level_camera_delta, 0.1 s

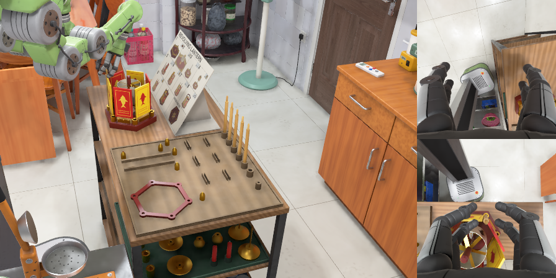R -373 825 1685, -43 89 -14, -35 -2 94, 31, tips 18 -24 146, 18 24 146, -18 24 147, -18 -24 146. L -570 859 1900, 0 100 -1, 99 0 12, 126, tips 18 74 147, 18 -74 147, -18 -74 147, -18 74 147. Base. Camera 1028, 2 56 83, 100 -4 0

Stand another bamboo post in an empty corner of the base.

R500498500500500500499t500500500i500500500m500500500r500500500 L500500500500500500500 B500500500
